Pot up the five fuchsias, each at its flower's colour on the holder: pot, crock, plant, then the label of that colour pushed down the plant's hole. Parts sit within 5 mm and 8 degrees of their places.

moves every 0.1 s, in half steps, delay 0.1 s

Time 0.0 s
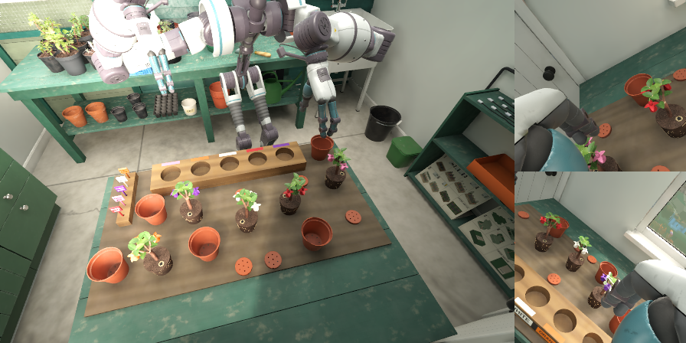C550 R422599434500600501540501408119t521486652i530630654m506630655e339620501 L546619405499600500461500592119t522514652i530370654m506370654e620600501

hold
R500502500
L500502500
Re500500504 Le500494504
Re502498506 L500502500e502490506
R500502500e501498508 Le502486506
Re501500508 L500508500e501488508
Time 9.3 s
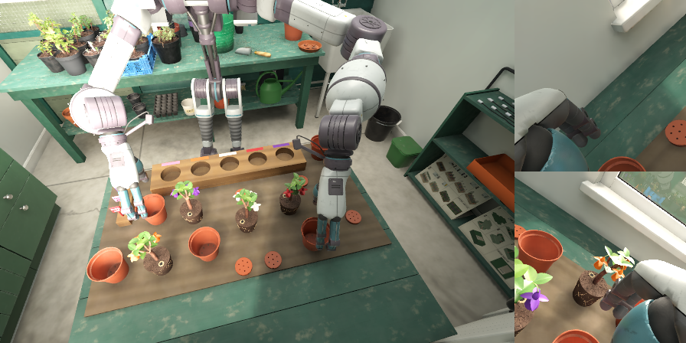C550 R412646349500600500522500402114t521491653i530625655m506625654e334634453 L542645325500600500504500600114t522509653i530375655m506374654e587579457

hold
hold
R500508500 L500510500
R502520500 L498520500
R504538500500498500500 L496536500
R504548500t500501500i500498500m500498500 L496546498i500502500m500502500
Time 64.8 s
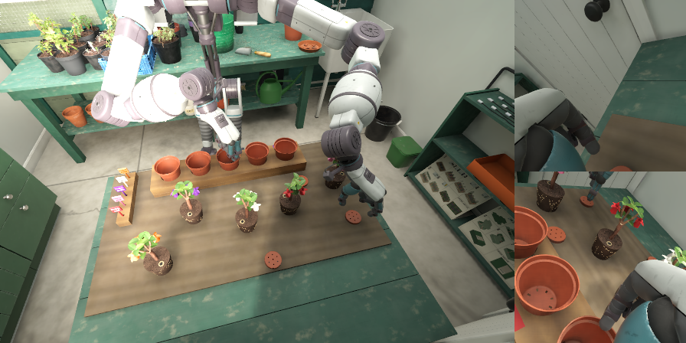C550 R472650400489599512567516427035t521520654i522596655m509554592e357634442 L580664348500600500411500546045t521487653i522397654m509446592e593587468

R516472497498498498500t500494500i500506500 L500500500500480500500
R547460491498492498500 L500500500500476500500
R575460487498486498500t500499500i499500500 L500502500500478500500
R602462481496480496500t500498500i499502500 L500500500500486500500
R616476480494476494500t500498500i500502500e585472466 L502502500
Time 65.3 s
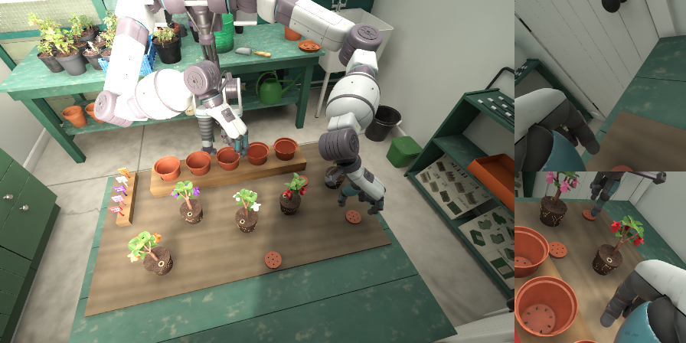C550 R483642398490599510572514432042t521515654i521600655m508554593e370629435 L580664348500600500405500531045t522487653i522397654m509446592e590589464

R620498480492474493500
R618518480493472491500
R612540480495472490500
R608552479495472490500
R606564479495472490500
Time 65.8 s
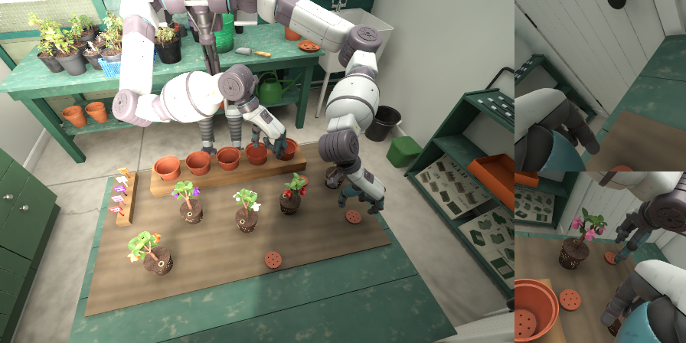C550 R511644393493600504586508449045t521513654i521603655m508554593e388626431 L580664348500600500404500530045t521487653i522397654m509446592e590589464

R602570481495474490500e557478490
R593570484495478492500e540448471
R579562483497482492500e536434466
R557550488498490494500e532448476
R537532491e521462483
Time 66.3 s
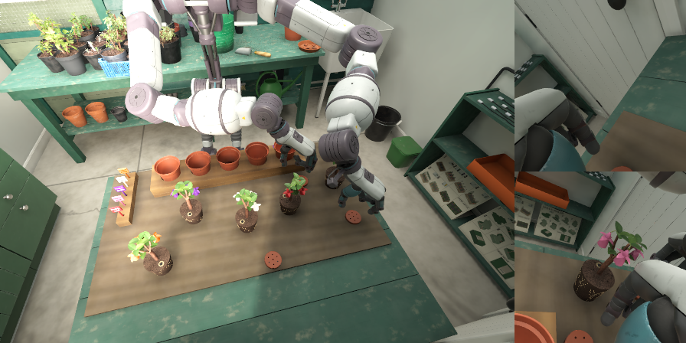C550 R538662388499600500595501470045t521513654i521603655m508555593e405615426 L580664348500600500405500530045t521487653i522397654m509446592e590589464

R516516495e507482490
hold
hold
hold
R500514498e496490496 L502512496
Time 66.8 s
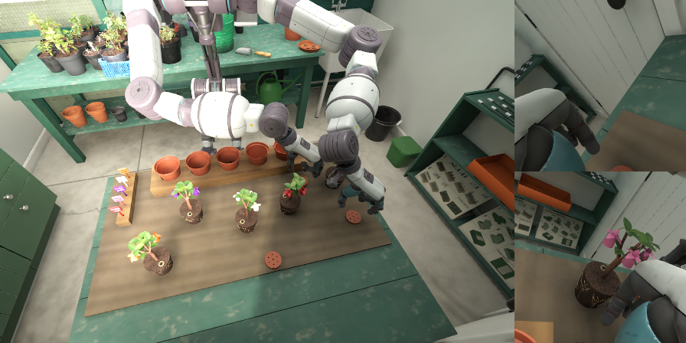C550 R541665387500600500595500470045t521513654i521603655m508555593e406612425 L580664348500600500405500530045t521487653i522397654m509446592e590589464

R500528498t500502500i500498500e497478490 L502526494t500498500i500502500
R500544498t500500499i500499500e497472488 L503544492t500499500i500501500e489510489
R500552498500498498500t500504500i500496500m500500499e500486494 L501552492t500495500i500505500m500500499
R498548498t500501500i500499500m500500501e502504502 L500546496t500499500i500501500m500500501
R498532500 L500530500
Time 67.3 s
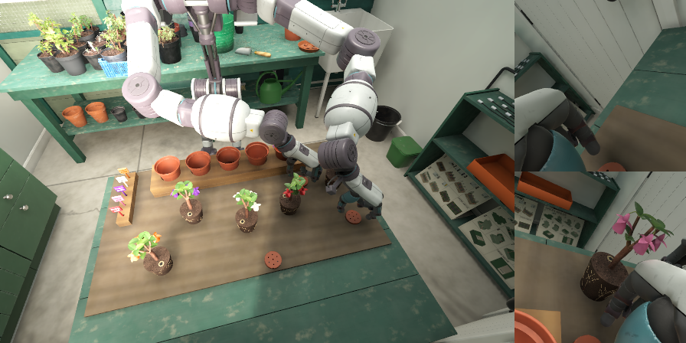C550 R542673387500600500596500471043t521514653i522601655m508555592e406608423 L580671346500600500405500530043t521486653i522399654m509446592e588591462

R500512500t500504500i500496500m500500499 L500510500t500497500i500504500m500500499
Rt500508500i500492500m500500496 L500508502t500493500i500508500m500500496
Rt501511499i501490499 Lt501490499i501510499
Rt501501500i500501500m500500502 Lt500490499i501509499m500500496
Ri500505500m500500503 Lt500493499i501503500m500500496
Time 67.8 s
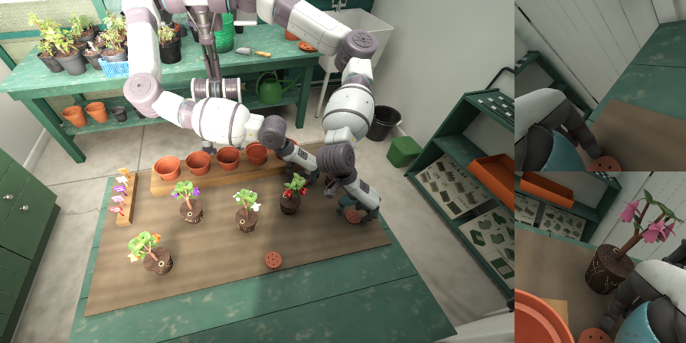C550 R541676387500600500596500471035t521518653i522592654m509554589e407609423 L580675346499600500405500530035t522482653i522407654m509446589e587593462

R504510498500500500500 Lt500496500i500498501m500500496
R504510498500500502500i500504500 L504508498t500501500i499494501m500500496
Lt500499500i499496501m500500501
Ri500505501 L504510498502498500500m500500504
Rt501501500i499505501 Lt499502500i499493500m500500505
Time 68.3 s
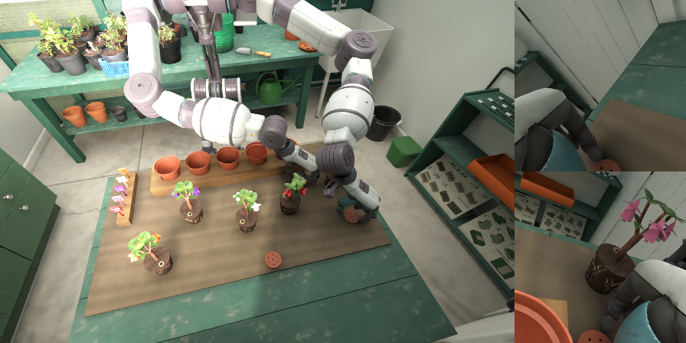C550 R541676387500600500596500471038t521517653i522596654m509555593e407609423 L580675346500600500405500530032t522480653i522409654m509446585e587593462

Ri499505501 Lt500498500i499498500m500500504
Ri499506500 Lt500502500i499493500
L504508500500500500500
Rt501502500i500501500 Lt500496500i500500501m500500501
Rt500506500i500495500 L504508498t500492500i500506500m500500499
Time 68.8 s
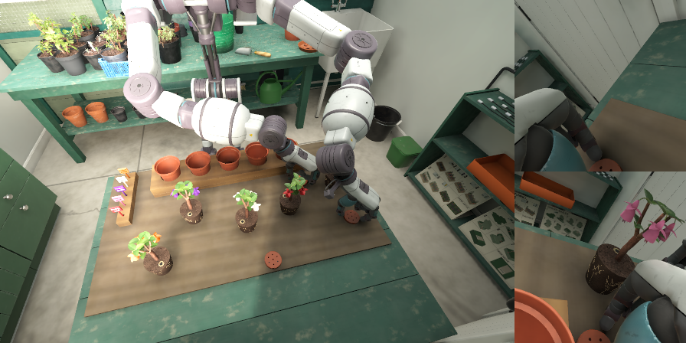C550 R541676387500600500596500471038t521517653i521596654m509554593e407609423 L580675346500600500404500529033t522480653i522407654m509446590e587593462

Rt501509500i501491500 Lt500488499i501510499m500500496
Rt500513500i501491500 Lt500489499i501510499
Rt501504500i501496500 Lt500489499m500500496
Rt501508499i501493499m500500497 Li501508499m500500496
Rt501511498i501490498m500499496 Lt501489499i501508499m500500496
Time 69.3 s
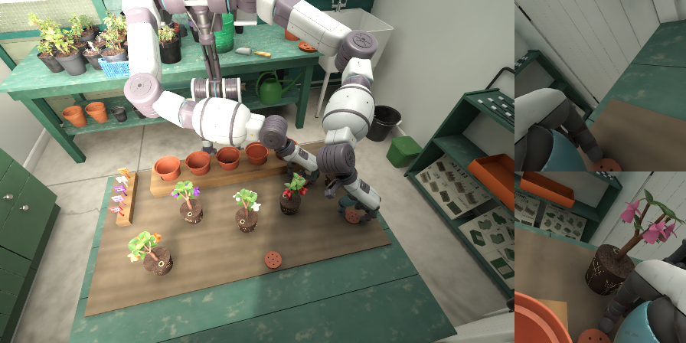C550 R541676387500600500596500471031t521522654i522592655m509554593e407609423 L580675346499600500404500529028t521477653i522410654m509446586e587593462

Li501509499m500500496
Ri501490499m500500496 Lm500500496
Rm500500496
Lt501488498m500499497
Rt501510499m500500496
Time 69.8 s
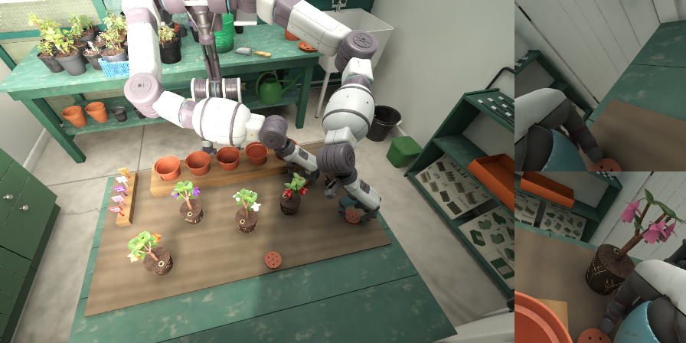C550 R541676387500600500596500471028t521524653i522590654m509554586e407609423 L580675346499600500404500529028t521477653i522410654m509446580e587593462

R500506498 L502504500
R500500498m500500496 L502500500
R498486498
R492468499500502500500m500501497 L500498498
R470442502500506500500
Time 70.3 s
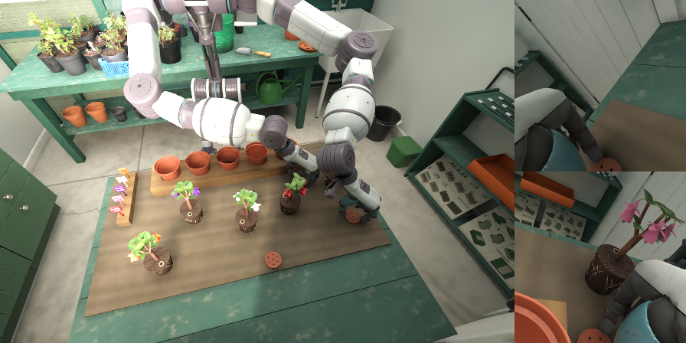C550 R541674387500600500596500471028t521524653i522590655m509554581e406608422 L581674346500600500404500529028t522476653i522410655m509445579e587593462

R443428506502510502500e437466480
R421424505502518504500e421460477 L498502502
R413426506504524504500e417462482
R409430508504526506500e417468486 L500506502
R409430506504528506500e418466490 L500502502
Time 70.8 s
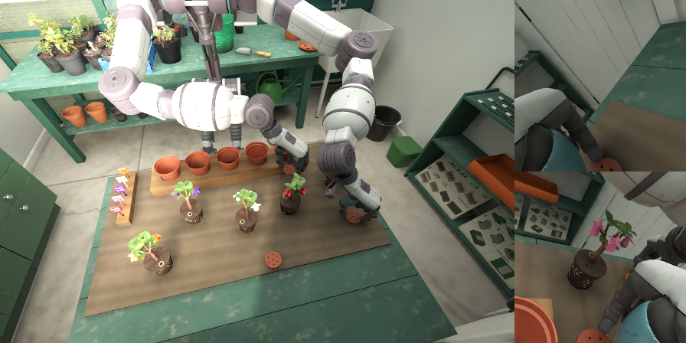C550 R524656388498600501590502457028t521524653i522591655m509555580e386599418 L580674346500600500404500529028t522476653i522410655m509445579e587593462

R405436507506528506500e420468494 L496488504
R399440505506528506500e418468498 L487468509
R395448507506528506500e416470502 L460452529
R391458509506528506500e413476508 L430450551
R387468508506528506500e411482514 L414448562
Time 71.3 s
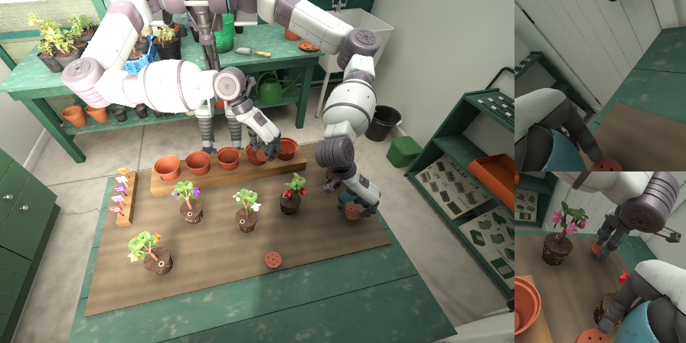C550 R501641389495600504578507438028t521524653i522591655m509555580e369592417 L577668349499600500404500529028t522476653i522409655m509445579e589590464

R383480508506528504500e408486520 L407452566502502500500
R383496508506528504500e408492526 L405458568504514502500
R383506506506528506500e410498532 L403458567504528504500
R383516506506528506500e411502538 L405456568506540506500
R385524508506526504500e411506542 L405460570507550509500
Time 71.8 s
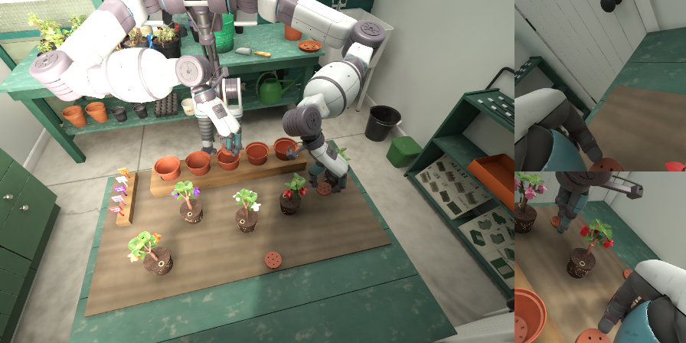C550 R469637392493599510558512419028t521524653i522591655m509555580e340590425 L550655368499600500409499542028t522476653i522410655m509445579e595585471

R391534511506520504500e413508546 L403462569507554509500
R401534507504514502500e423508547 L403462569507556509500
R434534503502508502500 L401462567507556509500
R466534502 L401468567509556509500
R490520501 L399472567510556507500
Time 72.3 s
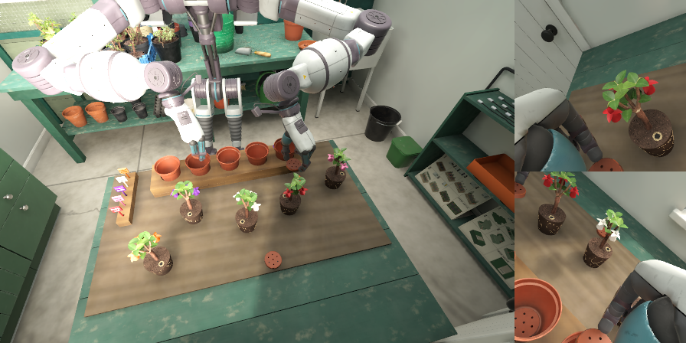C550 R445645394493599514546515412028t521524653i522591655m509555580e323593436 L525644386495600507439492579028t522476653i522409655m509445579e600581478

L401476567510554507500e500490496
L403486567510548505500e495494488
R500502500 L412500562508538503500e489504481
L437516542504522502500
L468530522504510502500
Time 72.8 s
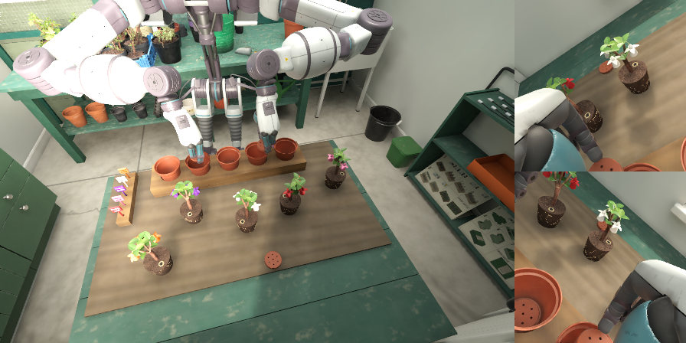C550 R445646394493599514546515413028t521524653i522591655m509555580e323593436 L501641403497599514476485596028t522476653i522409655m509445579e598581475

L491524507
hold
hold
hold
hold
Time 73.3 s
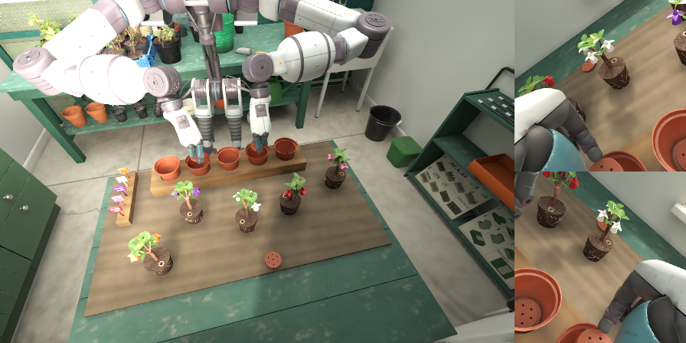C550 R445647394493599514546516413028t521524653i522591655m509555580e323593436 L499645405497599516478484596028t522476653i522409655m509445579e598582475

hold
R500510500 L498510500
R498518500 L498518502498498502500
R496522500 L498522502
R498516498t500507499i501492499m500501499 L498518502t501492499i501508499
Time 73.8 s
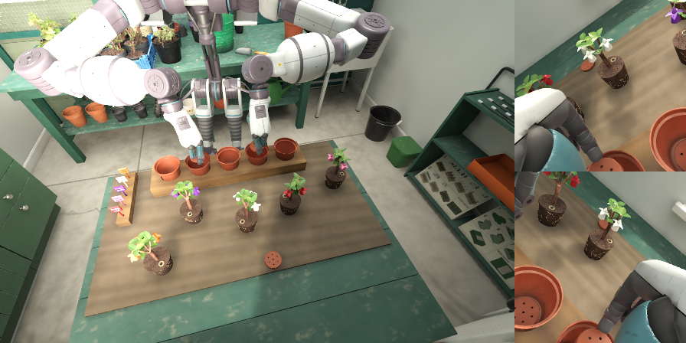C550 R444649394493599514546516413028t521524653i522591655m509555580e323595437 L499647405496599515478484596028t522476653i522409655m509445579e598584475

R500510500t500502500i500497500m500500499 Lt500497500i500503500
R500504500t500499500i500501500m500499500 L500504500t500501500i500499500
Rm500499501
Rt500499500i500501500 Lt500501500i500499500
Rt500499500i500501500 Lt500501500i500499500
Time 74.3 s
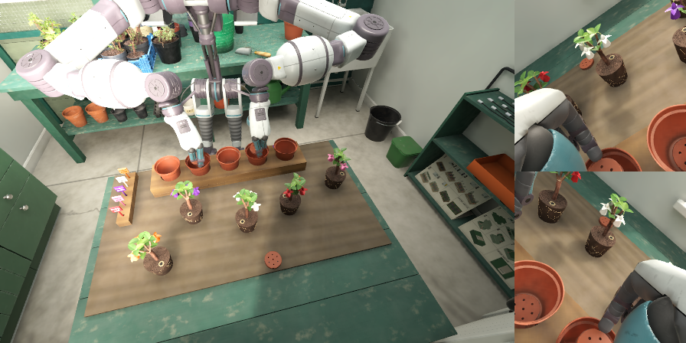C550 R444651394493599514546516413030t521523653i522592655m509555579e323595437 L498649405496599515478485596030t522477653i522408655m509445579e598584475

Rt500497500i500504500m500500504 Lt500503500i500496500m500501505
Rm500500507 Lm500500507
Rm500500507 Lm500499509
Rm500500507 Lm500500507
Lm500501505
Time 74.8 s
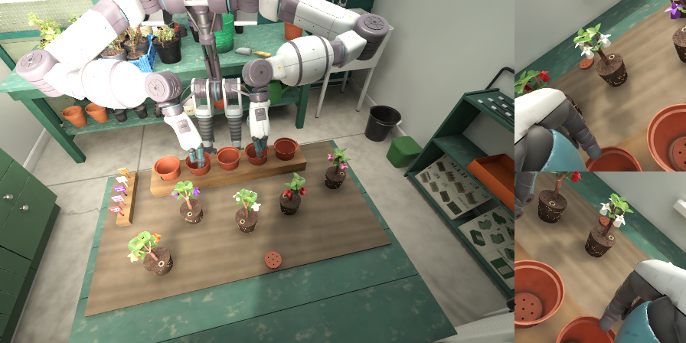C550 R444651394493599514546516413035t521520653i522595655m509554587e323595437 L498649405496599515478485596034t521480653i522404655m509445587e598584475

Lm500501503
hold
hold
R496486496 L501488492t500503500i500497500m500500501
R491472487500504498500 L504474478500498500500t500506500i500494500m500500502
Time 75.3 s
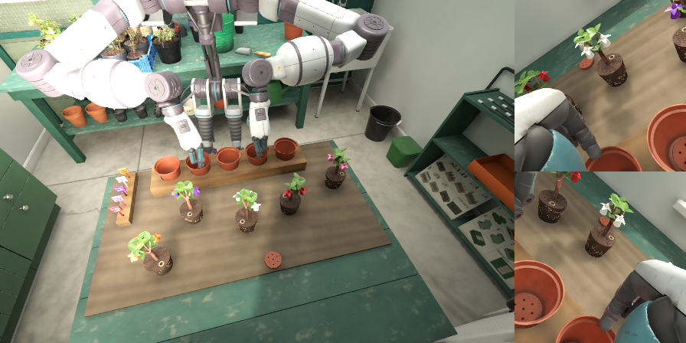C550 R444650394493599514546516413035t521520653i522596655m509554590e323595437 L498648405496599515478484596035t521480653i522404655m509446591e598584475

R474456464502512494500 L508460446498492500500
R454450441505520488500t500502500i500498500m500500503e467474514 L510458418498484498500t500501500i500499500
R435444421506534478500t500505500i500495500e452478527 L511458395498474498500t500502500i500498500e466494438
R428446411504546468500t500505500e447490538 L512458383496464498500t500503500i500498500e457494429
R422452406500552464500t500505500i500495500 L512460379494458496500t500503500e449496424
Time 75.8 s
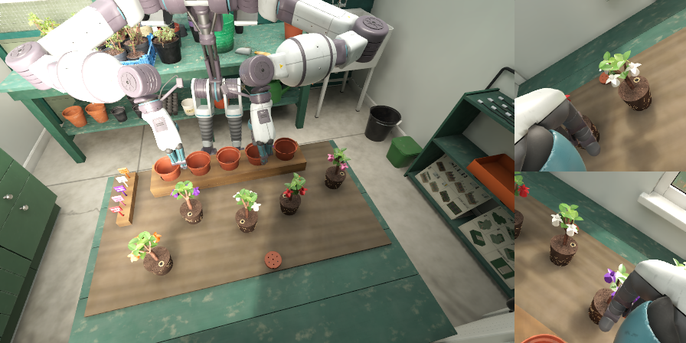C550 R433637378511598517526514404029t521523653i522592655m509554593e314590442 L501638383494599513460486591043t521486653i522398655m509446592e591582463

R420458406498554464500t500504500i500495500 L512460381494458496500e443498424
R420474408496554466500t500504500 L514464381494458496500e437498423
R420484406492554467500t500502500 L516464379492458493500e433494423
R420500404488552467500t501506499i501494499m500500497 L517472377494458494500e425492423
R420512404484552467500t500499500i500499500m499500500 L515480377494456494500e419494424
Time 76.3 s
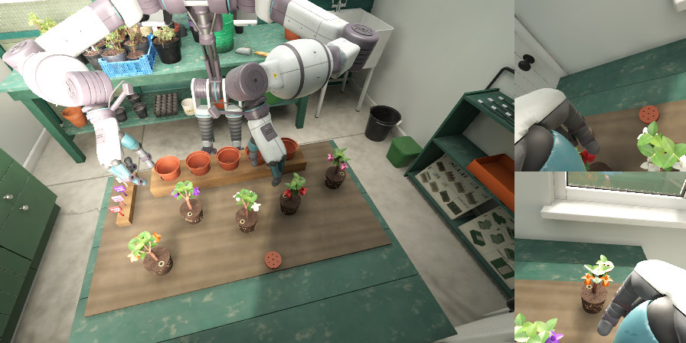C550 R414630352545589499482508402022t522529653i522587655m509554592e304594452 L505628351493600507429490570045t521487653i522397655m509446592e574581443

R420520404480552469500t500501500i500501500m500500501 L513494375495456492500e411496426
R424528409478552470500t500499500m500500502 L513512377495458492500e403500427
R428536411476552472500 L514542387495458492500e398512435
R432538411476550476500 L513566399495458492500e394520443
R440540418479540483500 L509594420495458492500e393532453
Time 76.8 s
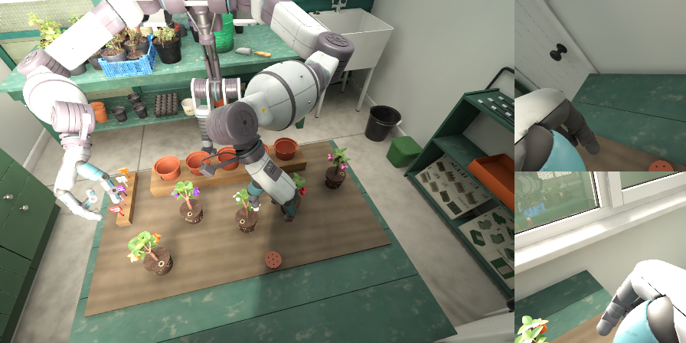C550 R394636326558572461441503419021t522529653i522587655m509554593e304606459 L508634321496600503407495538045t522487653i522397655m509446592e549582425

R447538426483528489500 L508610440495460492500e398542463
R460528445488516493500 L504614464495468492500e415548476
R474520464 L503610482496478494500e433546487
R491508483 L503582492496488496500
L502552498
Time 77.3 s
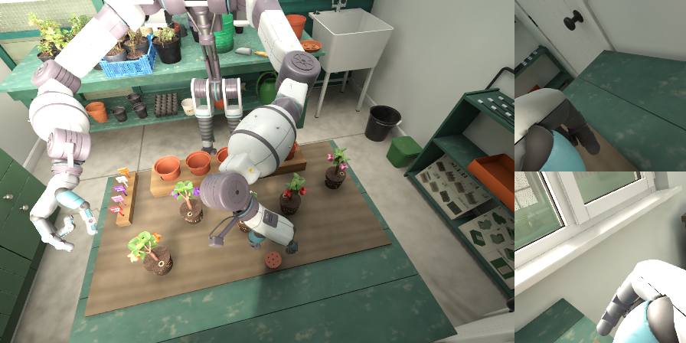C550 R384642313556564448432500427021t522529653i522587655m509554593e309612457 L510660311500600501401500513045t522487653i522397655m509446592e528592419

L502528502
hold
R500500500
hold
hold
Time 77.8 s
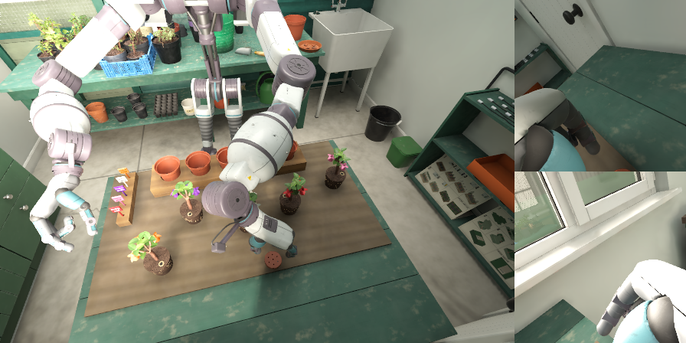C550 R384642313556565448431500427021t522529653i522587655m509554593e309612457 L510664311500600500401500513045t522487653i522397655m509446592e527594420

hold
R500500500 L500512498
L500528496t500497500i500501500
L500546496t500495500i500504500
L498552496498500500500i500503500
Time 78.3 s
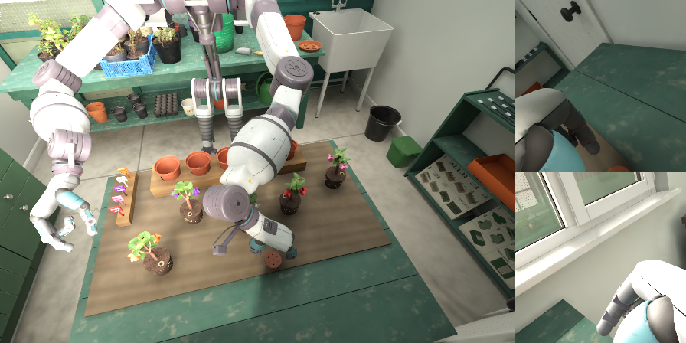C550 R384642313555565448431500427021t522529653i522587655m509554593e309612457 L510668311500600501401500513044t522486653i522398655m509446592e525595420

L498546498t500499500i500501500
L500532500i500501500
L502514500t500497500i500504500
L500512502500500500500t501493499i501508499m500500496
L500510500t501491499i501509499
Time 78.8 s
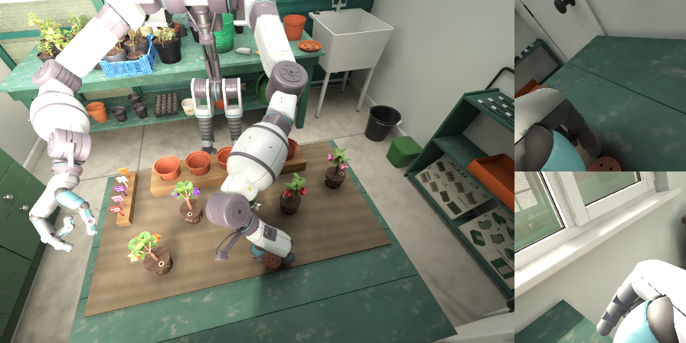C550 R384642313556564447431500427021t522529653i522587655m509554593e309612457 L510675310500600499401500513040t522483653i522401655m509446592e522599420

Lm500500496
Lt500494500i500504500m500500496
Lt500497500i500501500m500500496
Lt500495500i500503500m500500496
Lt501491500i501507500m500500497
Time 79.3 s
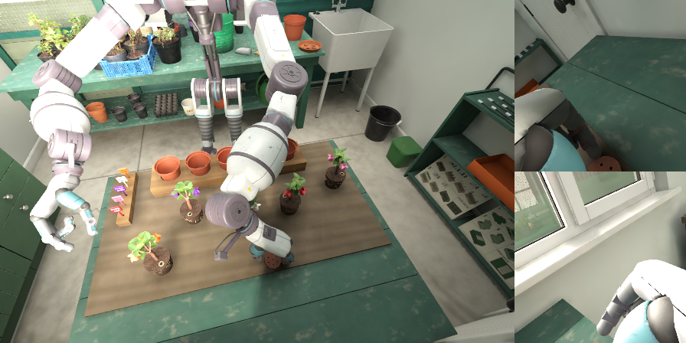C550 R384642313556565448431500427021t522529653i522587655m509554593e309613458 L510675310499600500401500513035t522481653i522405654m509446585e522599420

Lt501489499i501509499m500500497
Lm500500497
Lt501488499i501508499m500499497
Li501507499m500499497
hold
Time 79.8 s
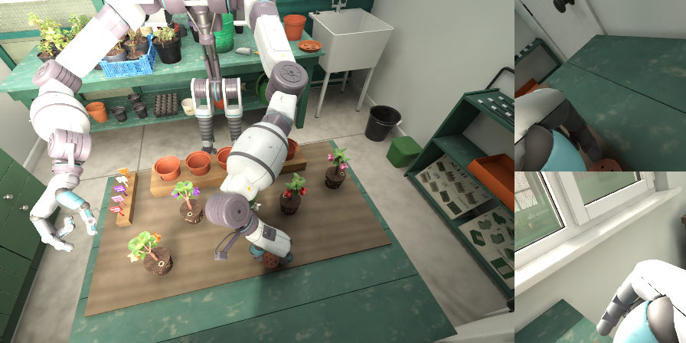C550 R384642313556565448431500427021t522529653i522587655m509554593e309613458 L509675310499600500401499513030t522478653i522411654m509445580e522599420

Lt501488499
L504506500
L504502500
L504488500
L504466500i500508499e514480497
L498432500500504500500e530464498
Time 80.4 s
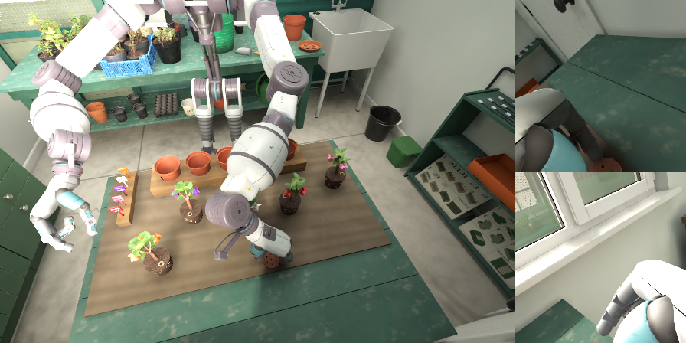C550 R384642313556565448431500427021t522529653i522587655m509554593e309613457 L510674310500600500401500513028t522476653i522410654m509444579e524598420

L494404506500510500500e542456501
L485394513502518502500e552456506
L477392518502524502500e557456510
L466398528504530504500e559460512
L455404535504536504500e555464514
